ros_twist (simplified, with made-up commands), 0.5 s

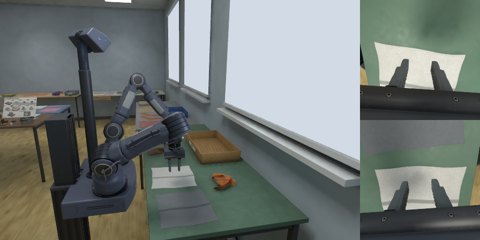R 391 1 117, 0 0 -100, -100 2 0, 40. L 403 264 117, 0 0 -100, 100 -2 0, 40. Base. Camera 198 -1098 688, 19 95 -25, 98 -20 0

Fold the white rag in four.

right_twist: {linear: {x: 0.001, y: 0.017, z: -0.121}, angular: {x: 0.01, y: 0.01, z: -0.06}}
right_gripper: {position: 0.040}
left_twist: {linear: {x: 0.003, y: -0.030, z: -0.121}, angular: {x: -0.01, y: -0.01, z: -0.07}}
left_gripper: {position: 0.040}
cmd_vel: {linear: {x: 0.000, y: 0.000}, angular: {z: 0.000}}
